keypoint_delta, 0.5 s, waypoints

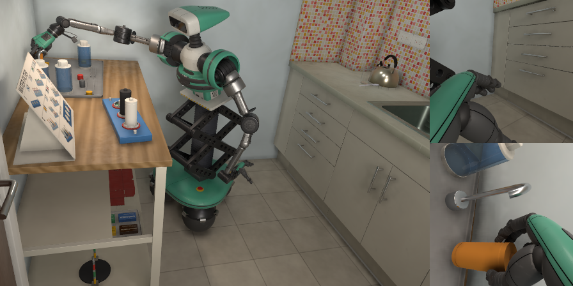R -844 573 1819, -49 86 14, -27 0 -96, 41, tips 15 18 124, 24 73 125, 6 74 125, -10 40 60, -21 40 55. L 345 1099 1752, 79 55 28, -3 48 -88, 96, tips 15 12 123, 21 -106 124, 4 -106 125, -13 -107 122, -28 -104 102. Base. Camera 1532, 6 47 88, 99 -12 0

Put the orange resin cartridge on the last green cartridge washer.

R585436500482499467506498491t501521495i499489498m500489497r500501496l500502497 L501501500500499501500498500 B500500500
